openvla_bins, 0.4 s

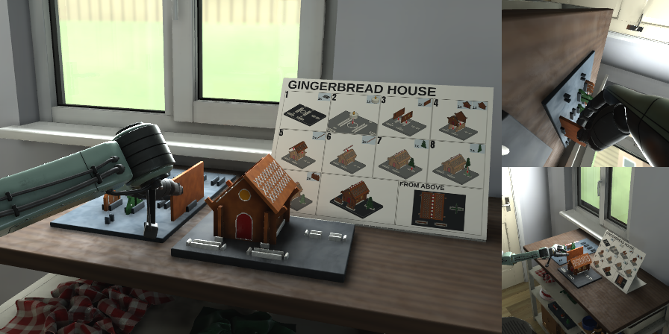R -149 42 893, 46 19 87, -88 -5 48, 2, tips 19 45 148, 31 65 150, 8 66 149, -13 50 70. Base. Camera 351, 2 -96 -26

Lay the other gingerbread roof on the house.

119 113 126 129 125 131 0 128 128 128 128 128 128 128 128 128 128 130 127 128 128 128
